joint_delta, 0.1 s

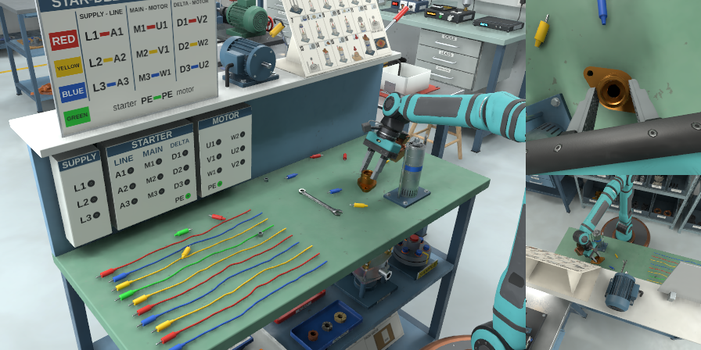R joints 13 -1 110 26 76 76, 623 -32 41, 4 42 -91, 100 -10 0, 42. Base. Camera -304 1097 811, 70 -53 -48, -60 -80 2

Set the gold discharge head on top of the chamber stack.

R501492472497531519494 B500500500
